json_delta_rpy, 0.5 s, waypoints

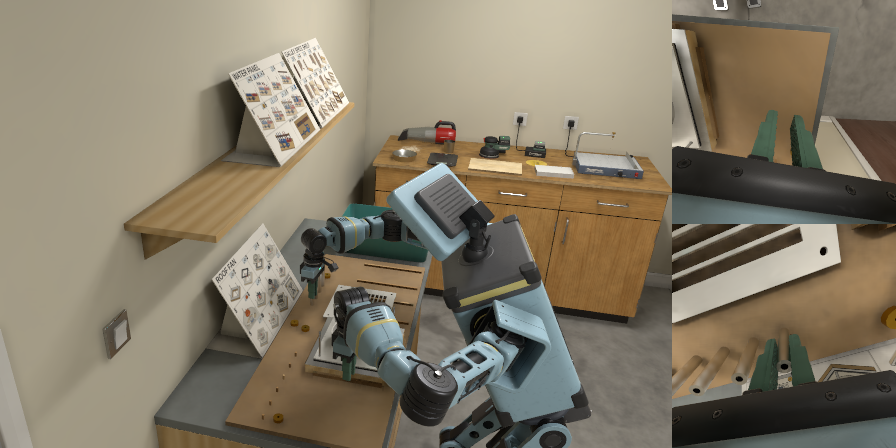R 612 -275 62, 1 1 -100, 22 98 1, 14. L 428 281 182, 1 1 -100, 29 96 1, 17. Base. Camera 330 1455 1141, 11 -90 -42, -99 -12 2

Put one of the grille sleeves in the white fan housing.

{"right": {"position": {"x": -8.2, "y": 12.0, "z": 55.4}, "rotation": {"roll": 0.0, "pitch": 0.1, "yaw": -0.5}, "grip": 0.00}, "left": {"position": {"x": 0.0, "y": -0.2, "z": 0.1}}}
